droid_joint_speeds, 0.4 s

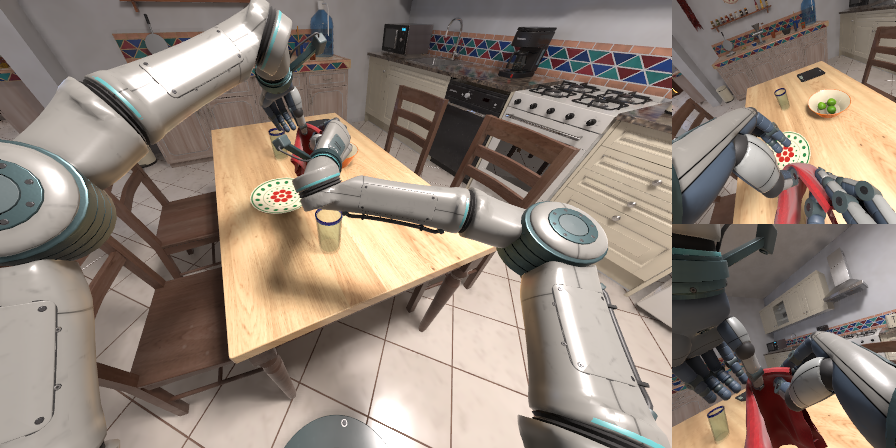R joints 106 25 88 100 -138 -98 172, 670 21 327, 86 39 -32, 50 -71 50, 0, tips 17 44 119, 21 58 122, 4 58 122, -12 54 120, -28 55 107. L joints 133 14 61 54 84 82 -133, 700 66 337, 17 -31 -94, -88 -47 0, 31, tips 15 -24 122, 21 -71 123, 4 -71 123, -13 -71 119, -28 -73 108. Torso joints 649. Camera 133 -3 540, 73 -3 -69, -4 -100 0

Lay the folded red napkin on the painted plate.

[0.00, 0.00, 0.00, 0.00, 0.00, 0.00, 0.00, 1.00, 0.000, 0.000, 0.000, 0.000, 0.000, 0.000, 0.000, 0.000, 0.000, 0.000, 0.000, 0.000, 0.000, 0.000, 0.000, 0.06, 0.03, 0.00, -0.11, 0.03, 0.11, -0.19, 0.52, 0.000, 0.018, 0.000, 0.000, -0.017, 0.000, 0.000, -0.017, 0.000, 0.000, -0.019, 0.000, 0.001, -0.018, -0.003, 0.000]
